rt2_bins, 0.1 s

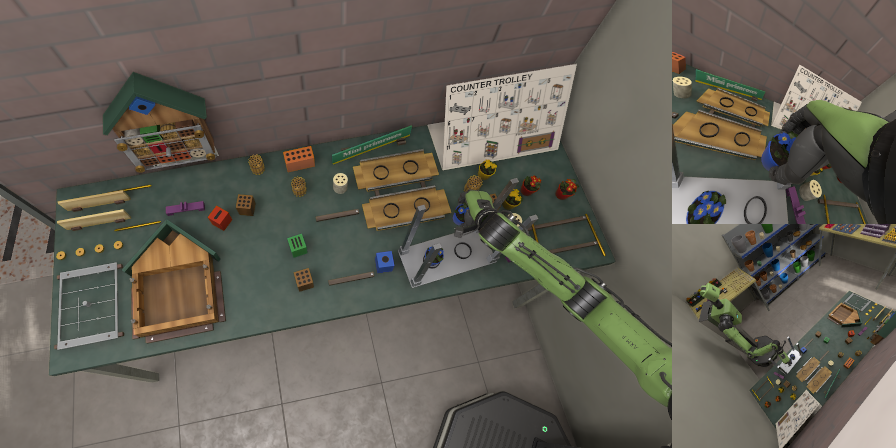R 556 -508 239, 10 -7 -99, 35 -93 10, 44, tips 15 16 124, 23 76 125, 6 76 125, -10 38 60. Base. Camera 656 95 1381, 17 -35 -92, -91 -42 -1

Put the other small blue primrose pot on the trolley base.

0 121 132 111 132 129 124 176 128 128 128 128 128 128 128 128 128 128 128 128 128 128 128
